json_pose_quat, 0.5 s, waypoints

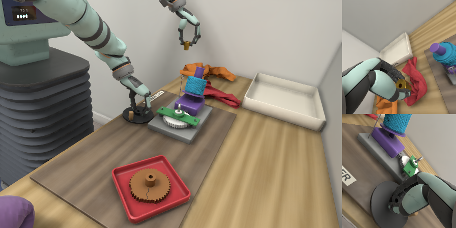R 465 49 790, 0 0 -100, 100 4 0, 17, tips 13 23 104, 17 50 105, 3 53 105. L 493 300 971, 0 0 -100, -90 -43 0, 21, tips 13 -21 105, 18 -53 105, 3 -55 105. Base. Camera 791 -440 1141, -34 78 -52, 88 46 11
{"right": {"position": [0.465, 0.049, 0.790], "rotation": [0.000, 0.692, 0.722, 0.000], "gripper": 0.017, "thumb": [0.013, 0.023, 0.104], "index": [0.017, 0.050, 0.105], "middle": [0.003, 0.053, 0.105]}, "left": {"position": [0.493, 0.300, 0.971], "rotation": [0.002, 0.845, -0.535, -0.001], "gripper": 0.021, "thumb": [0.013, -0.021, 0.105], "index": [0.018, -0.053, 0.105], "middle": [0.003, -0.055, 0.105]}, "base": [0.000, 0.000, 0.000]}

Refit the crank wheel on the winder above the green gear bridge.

{"right": {"position": [0.478, 0.051, 0.863], "rotation": [0.001, 0.687, 0.726, -0.001], "gripper": 0.002, "thumb": [0.014, 0.035, 0.101], "index": [0.017, 0.042, 0.103], "middle": [0.004, 0.049, 0.103]}, "left": {"position": [0.493, 0.300, 0.972], "gripper": 0.006, "thumb": [0.014, -0.036, 0.101], "index": [0.017, -0.045, 0.102], "middle": [0.003, -0.050, 0.104]}}
